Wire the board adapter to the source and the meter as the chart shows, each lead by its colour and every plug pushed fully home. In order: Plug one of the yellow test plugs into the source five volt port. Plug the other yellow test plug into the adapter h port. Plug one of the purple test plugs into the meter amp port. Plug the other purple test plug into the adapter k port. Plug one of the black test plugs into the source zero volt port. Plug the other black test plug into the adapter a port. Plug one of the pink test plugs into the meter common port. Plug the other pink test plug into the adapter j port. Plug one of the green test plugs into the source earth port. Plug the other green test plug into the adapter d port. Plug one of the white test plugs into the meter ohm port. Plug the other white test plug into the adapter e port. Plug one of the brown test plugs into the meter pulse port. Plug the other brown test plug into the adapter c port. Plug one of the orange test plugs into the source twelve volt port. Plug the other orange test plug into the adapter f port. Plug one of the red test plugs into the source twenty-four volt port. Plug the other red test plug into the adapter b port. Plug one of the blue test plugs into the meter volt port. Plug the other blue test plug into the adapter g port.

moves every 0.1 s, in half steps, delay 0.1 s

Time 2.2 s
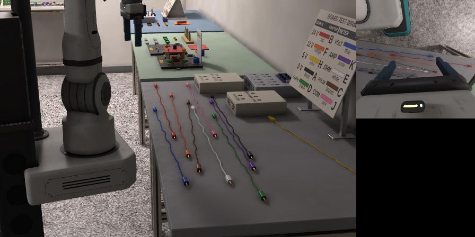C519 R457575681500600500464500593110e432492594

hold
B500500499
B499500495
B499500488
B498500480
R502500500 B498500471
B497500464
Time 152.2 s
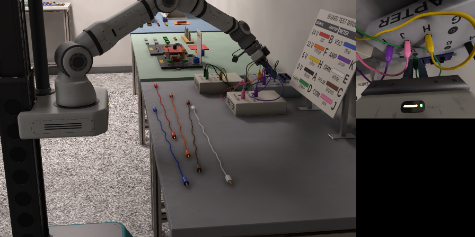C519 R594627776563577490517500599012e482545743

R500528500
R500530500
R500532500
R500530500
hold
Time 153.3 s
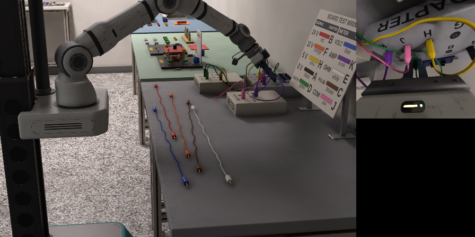C519 R595630776563577490516500599012e482546743

hold
hold
R498496500500500498510
R498498500500500498508
hold
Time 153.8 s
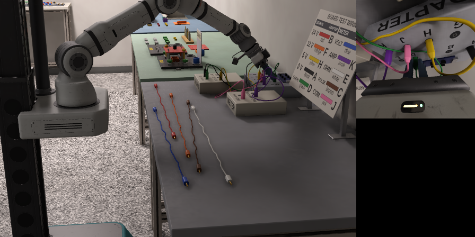C519 R595630776562578490516500599012e482546743

hold
hold
hold
hold
R500502498
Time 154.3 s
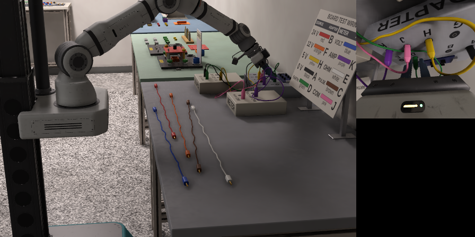C519 R594629776563577490516500599020e482546743

hold
hold
hold
R492472502
R482442503500502500500
R472412495500506500500
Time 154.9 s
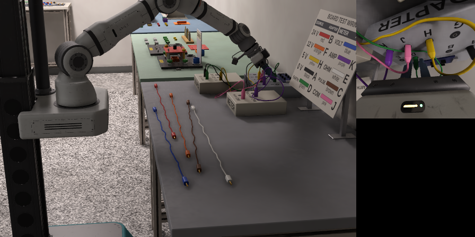C519 R594628776562577490516500599020e482544743

R465404481500510502500
R463410459500510502500
R462422435500510502500
R466438415500512502500
R467452405500512500500
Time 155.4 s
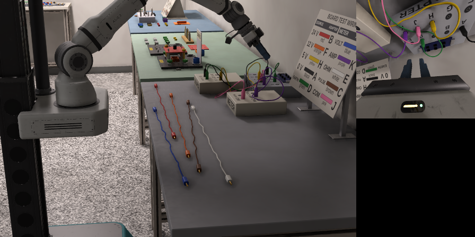C519 R585605767561578485524500597020e471527737

R471468397500512500500
R473478393500512502500
R475490391500512502500
R475498391500510502500
R475508393500510502500
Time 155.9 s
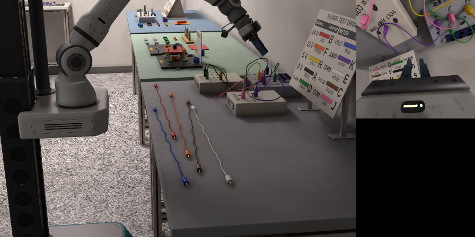C519 R578597740559578479534499594020e463515724

R475520395500512500500
R477542403500512500500
R482562416500512502500
R486584440500512502500
R491594462498510502500
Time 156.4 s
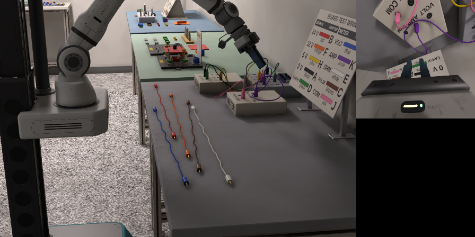C519 R572606713556579474543499590020e461511714

R496584484498506500500
R498564494
R498534500
hold
hold
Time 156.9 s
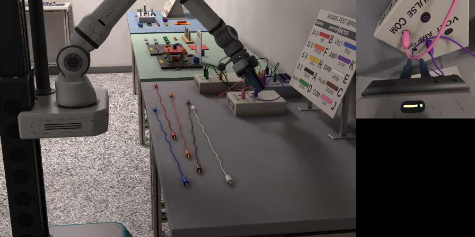C519 R571624708554579471547500588020e469518714

hold
R500500500
R498508498500500500496
R494524496
R494534496
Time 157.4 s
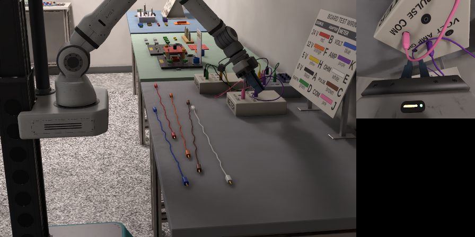C519 R570626708554579471548500588016e469518714

R498532498
R498522498
hold
hold
R500500500
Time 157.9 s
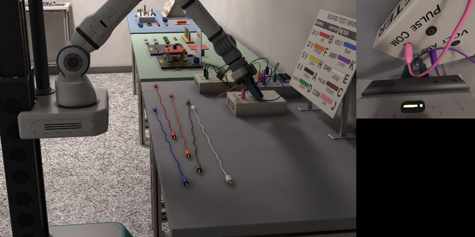C519 R570632708554579471547500588016e472521714

hold
R500500500500500500484
hold
hold
hold
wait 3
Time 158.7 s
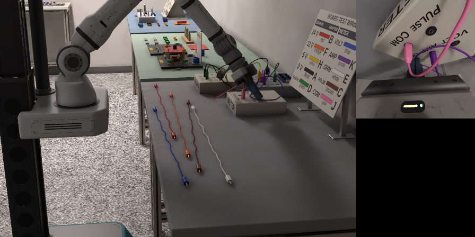C519 R570632708554579471548500588001e472521714

hold
R494494494
R488490490
R482490487
R480494485
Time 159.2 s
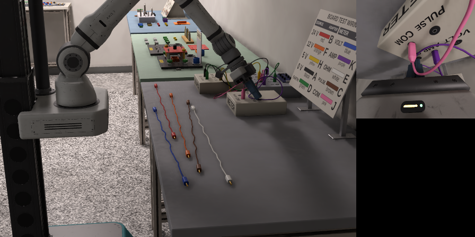C519 R568630706554579471547500588001e471519713

R482504485
R486508488
R492508494
hold
hold
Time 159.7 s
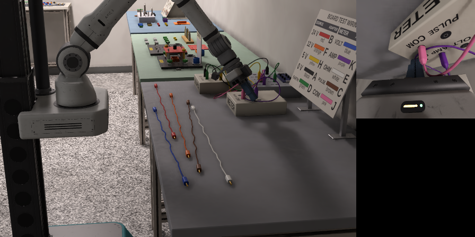C519 R564631703554579471547500588001e469518712

hold
R498498500500500500515
hold
hold
R500500500
hold
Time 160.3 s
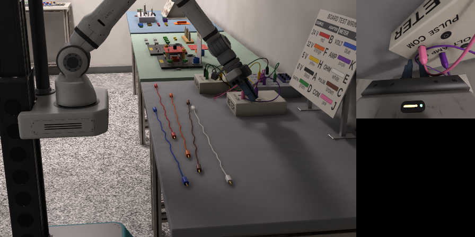C519 R564631703554579471547500588016e469518712

hold
R502484500500500500504
R504470502
R508462506
R510468510
R508482508
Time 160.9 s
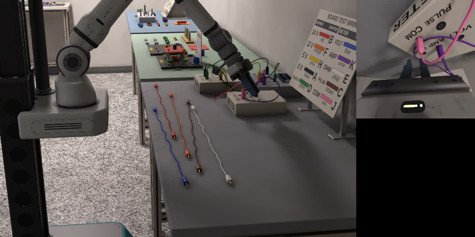C519 R566625704554579471547500588020e467516712

hold
hold
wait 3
R500478496494494504500
R498454492486488508500
R494434484478484511500
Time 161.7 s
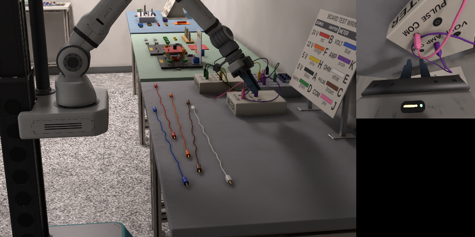C519 R566623705554579470546502589020e465515712

R491430474474480513500
R489434458472478515500
R484442444472478517500
R480454435475478519500
R478466429475478519500
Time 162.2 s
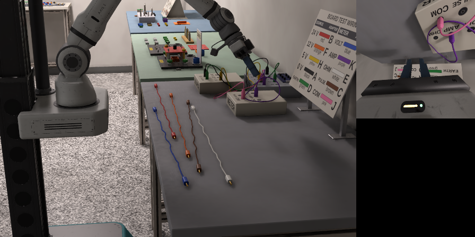C519 R564606696551578462527527592020e457508709

R476480423475478519500
R476488421475478519500
R474496421475480519500
R474500421475480521500
R476506423477480521500
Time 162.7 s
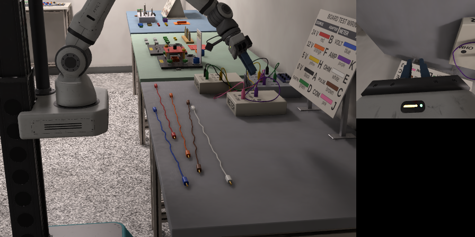C519 R557600675546576454502551586020e452505703

R476510423477480523500
R474512423477480523500
R476512423479480523500
R476516423479480525500
R476518423479480525500
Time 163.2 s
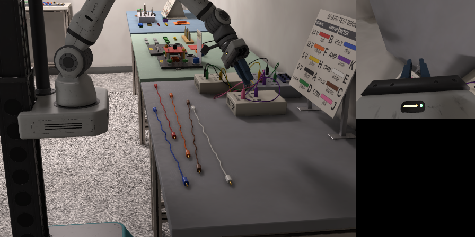C519 R551603655540574446475565571020e452506696

R474518423479480525500
R474516423481480525500
R476516425481482527500
R476516425481482527500
R476516425483480527500
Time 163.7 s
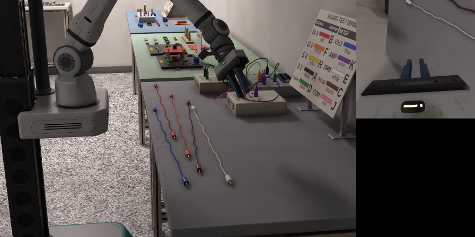C519 R545608634533572440447567551020e455508689

R474518425483480529500
R476518425483482529500
R476518425483482529500
R476520425485482528500
R476520425485482528500
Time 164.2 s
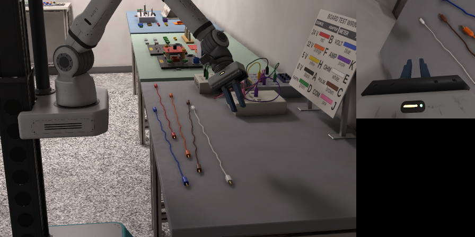C519 R538613613526570434423557529020e457512680

R476522427487482530500
R476522427487482530500
R476524427487482530500
R478526429487484530500
R478530431489484532500
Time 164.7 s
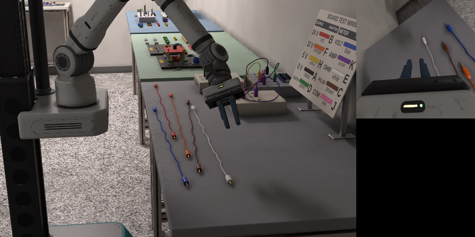C519 R532619593519568429407535509020e460518670

R478534433489484532500
R482538436491482532500
R484544442491484530500
R489546458493488522500
R495542476496494512500
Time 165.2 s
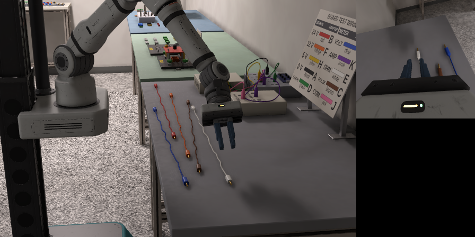C519 R527629576510565425401506492020e465528659

R500524490
hold
R500500500500500500500
hold
hold
R501508482
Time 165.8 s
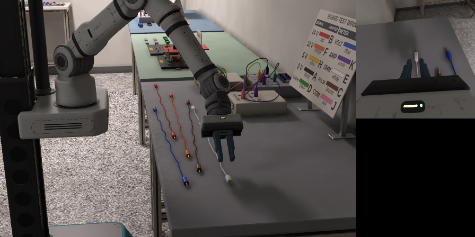C519 R527634572509564424401500489020e467532656

R503516464
R503528456
R503532460
R501532474
R502528488
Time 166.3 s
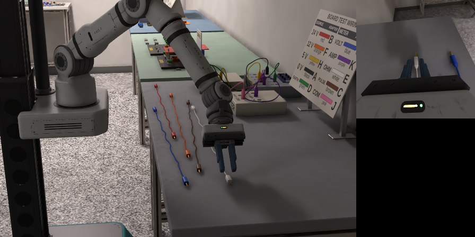C519 R528640564508564424401500489020e469539651

R502514496
hold
hold
hold
R500500502500500500480
hold
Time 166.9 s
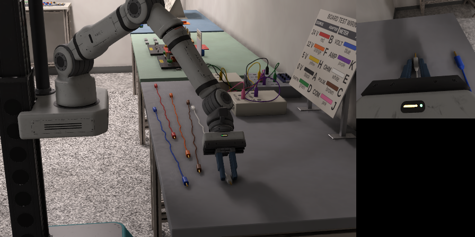C519 R528643563509564424401500489020e470542649

hold
hold
hold
hold
R500470502504502498500
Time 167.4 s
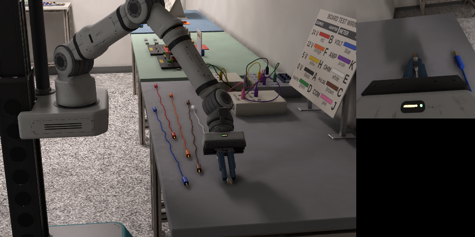C519 R528644563509564424401500489011e470542649

R500438506510506496500
R503412520520512489500
R509406536526516487500
R516408556528516485500
R520418573530516485500
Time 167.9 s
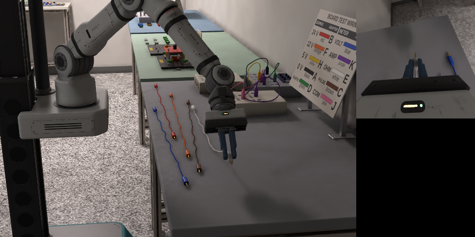C519 R529627567507573432400507497011e464531654

R522430587530518485500
R527442595532518487500
R529454603532516487500
R529462607530516485500
R529468609530518485500
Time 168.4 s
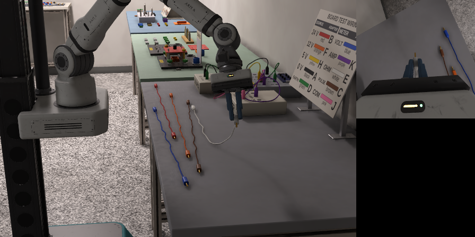C519 R535610590509587452403519516011e459519665

R531474613532518485500
R531480613532518487500
R531484615530518487500
R533484615530518485500
R533484615532516485500
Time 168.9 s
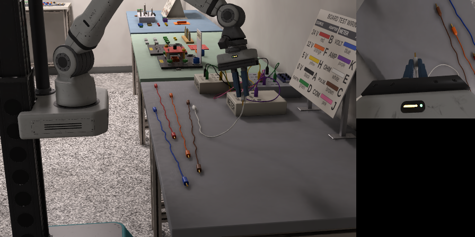C519 R543603620515596475410524537011e457513675

R533486613532516485500
R533486615530518485500
R533486615530518485500
R533486615532518485500
R533488613532518485500
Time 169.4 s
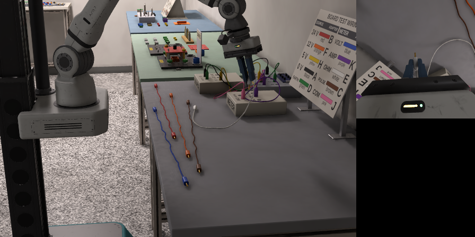C519 R551599650526596498421523557011e455509683

R533492615530516485500
R535496615530516485500
R535502613532518487500
R533510611532518485500
R533522611530518485500
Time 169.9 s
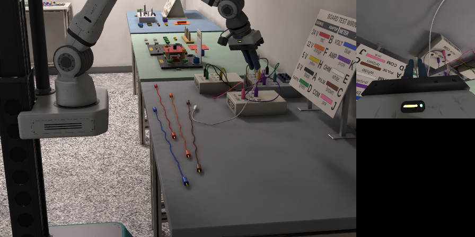C519 R560596681540590518434514574011e454507690

R531538603530518485500
R529558591530516487500
R520580565522512489500
R511594540512508494500
R505586522506504498500
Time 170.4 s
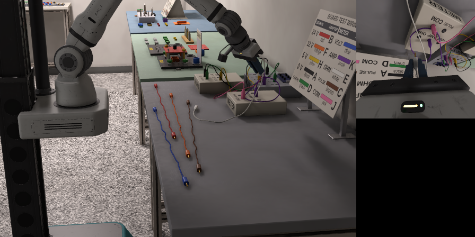C519 R568608706554578532446502584011e460510696

R502564512
R500532506
hold
hold
R500500500
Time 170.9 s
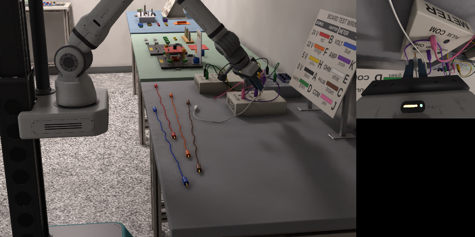C519 R569622709555576534448500585011e467516696

R500502500
R500506500
R502510500
R502514498
R500516500
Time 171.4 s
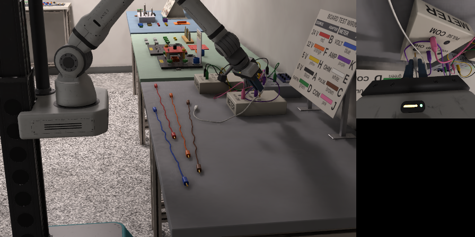C519 R569623709555576534448500585011e468516696

R496510502
R492502506
R490498506
R488498506
R490500506
